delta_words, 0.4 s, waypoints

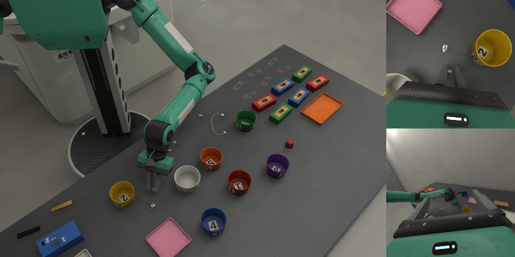R -533 596 685, 98 7 -18, -18 -1 -98, 110. L -151 984 572, -15 89 -43, -94 1 34, 17. Camera 1010, -1 76 65, 100 1 0

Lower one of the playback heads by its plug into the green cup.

R right 0 tipaway 0 L left 1 down 15 away 1 tipaway 0
